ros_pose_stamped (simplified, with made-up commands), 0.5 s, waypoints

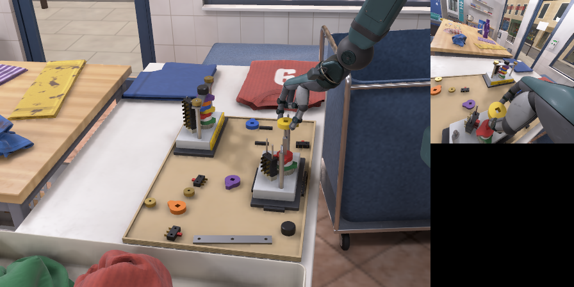R 277 -372 189, 37 0 -93, 0 -100 0, 21, tips 16 21 124, 15 70 126, 6 44 63. Base. Camera 932 547 805, -38 -77 -52, -88 48 -5
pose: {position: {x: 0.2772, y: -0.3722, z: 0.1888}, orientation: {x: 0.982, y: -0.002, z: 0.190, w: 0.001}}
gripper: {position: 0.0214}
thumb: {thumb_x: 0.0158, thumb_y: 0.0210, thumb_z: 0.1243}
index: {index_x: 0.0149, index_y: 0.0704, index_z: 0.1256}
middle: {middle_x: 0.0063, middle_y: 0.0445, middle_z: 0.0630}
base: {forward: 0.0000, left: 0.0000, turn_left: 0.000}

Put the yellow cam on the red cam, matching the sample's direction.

pose: {position: {x: 0.2816, y: -0.3689, z: 0.1862}, orientation: {x: 0.981, y: 0.002, z: 0.192, w: -0.002}}
gripper: {position: 0.0064}
thumb: {thumb_x: 0.0157, thumb_y: 0.0259, thumb_z: 0.1234}
index: {index_x: 0.0158, index_y: 0.0654, index_z: 0.1246}
middle: {middle_x: 0.0063, middle_y: 0.0445, middle_z: 0.0661}
base: {forward: -0.0001, left: 0.0000, turn_left: 0.000}
